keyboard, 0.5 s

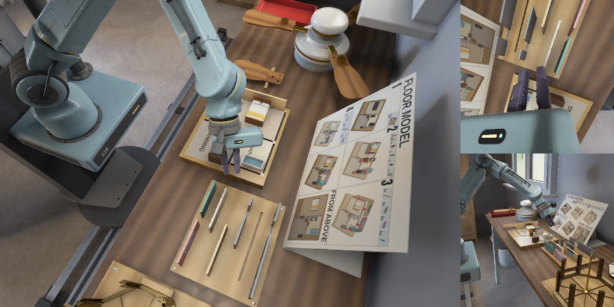R -3 531 267, 8 80 -60, -99 1 -12, 14. Base. Camera 688, 0 87 50, 100 0 0

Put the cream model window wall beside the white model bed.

> a19 f5 s91 e20
